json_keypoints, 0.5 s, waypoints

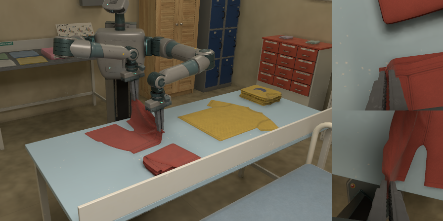R 372 88 145, -5 8 -100, 56 -82 -9, 6. L 631 214 78, -6 9 -99, 56 -82 -10, 6. Base. Camera 2051 92 779, -92 10 -39, 9 100 3
{"right": {"points": [377.8, 78.7, 264.3, 365.2, 98.9, 146.0, 379.5, 78.0, 143.7]}, "left": {"points": [637.7, 203.5, 197.5, 637.9, 203.2, 76.8, 623.3, 224.8, 79.6]}, "base": [0.0, 0.0, 0.000]}

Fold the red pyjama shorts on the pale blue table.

{"right": {"points": [428.4, 4.1, 289.5, 410.4, 31.6, 173.2, 425.6, 9.5, 168.8]}, "left": {"points": [665.7, 161.5, 210.3, 662.5, 167.9, 89.7, 647.3, 190.3, 94.4]}}
